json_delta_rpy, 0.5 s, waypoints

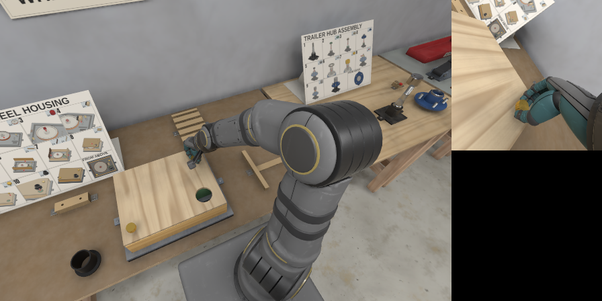R 449 40 905, 0 0 -100, 96 28 0, 19, tips 13 24 105, 19 55 106, 3 55 105. Base. Camera 9 128 1484, 57 -26 -78, -41 -91 0

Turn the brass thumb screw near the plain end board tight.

{"arm": {"position": {"x": -0.7, "y": 0.7, "z": 0.7}, "rotation": {"roll": -0.2, "pitch": 0.2, "yaw": 33.2}, "grip": 0.38, "thumb": {"thumb_x": 0.0, "thumb_y": -5.9, "thumb_z": -0.1}, "index": {"index_x": -0.1, "index_y": 7.2, "index_z": -0.3}, "middle": {"middle_x": -0.2, "middle_y": 6.9, "middle_z": 0.1}}, "base": {"forward": 0.0, "left": -0.2, "turn_left": 0.0}}
